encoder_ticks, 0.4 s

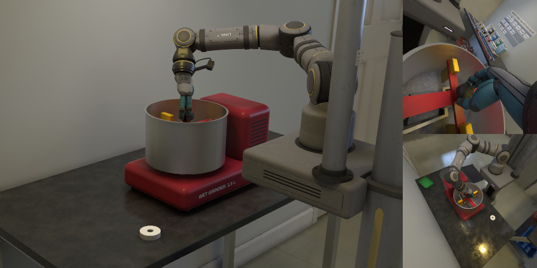R joints 41 76 81 81 142 -87 83, 458 98 230, 0 1 -100, -67 74 0, 31, tips 16 18 104, 21 63 105, 4 61 105. Torso joints 586. Base. Camera -669 1234 731, 65 -69 -33, -72 -69 4
2512,2913,2966,2972,3669,1063,2987,31,16,18,104,21,63,105,4,61,105,586,0,0,2048

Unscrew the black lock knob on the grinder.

2281,2900,2897,2807,3532,755,2439,15,14,55,88,18,40,98,4,42,98,586,0,0,2048
